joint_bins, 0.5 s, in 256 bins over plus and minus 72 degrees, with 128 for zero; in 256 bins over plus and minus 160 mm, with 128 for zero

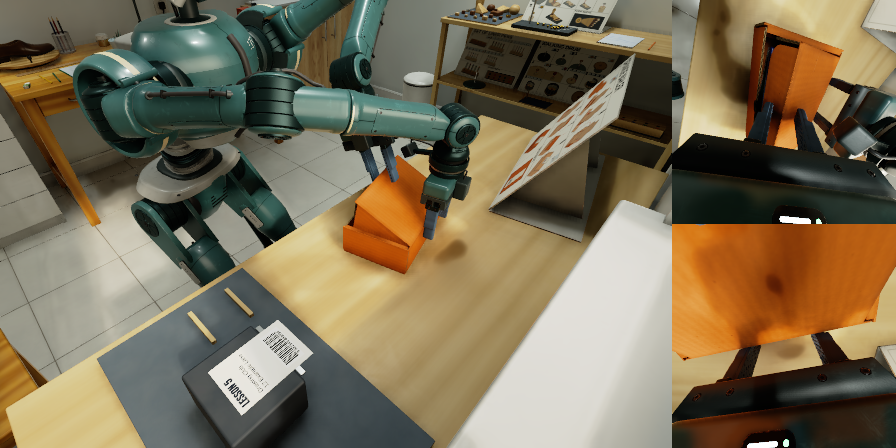R joints 100 -5 -121 44 -59 76 47, 581 2 848, 0 -1 -100, 6 100 -1, 70. L joints 126 12 -121 108 -87 58 -1, 460 10 918, 40 -3 -92, 92 -5 40, 32. Torso joints 299. Base. Camera 678 -609 1339, -36 67 -64, 89 46 -1

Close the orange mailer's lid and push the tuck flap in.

128 128 128 128 128 128 128 162 127 128 128 127 129 129 127 70 128 128 128 128
